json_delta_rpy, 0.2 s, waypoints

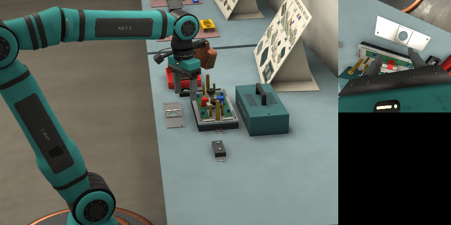R 412 -8 83, 0 -1 -100, -20 98 -1, 71. Base. Camera -269 -1447 782, 36 83 -43, 91 -42 -5

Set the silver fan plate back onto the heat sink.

{"arm": {"position": {"x": -13.0, "y": 11.5, "z": -6.9}, "rotation": {"roll": 0.5, "pitch": -0.1, "yaw": 32.0}}, "base": {"forward": 0.0, "left": -0.6, "turn_left": 0.0}}
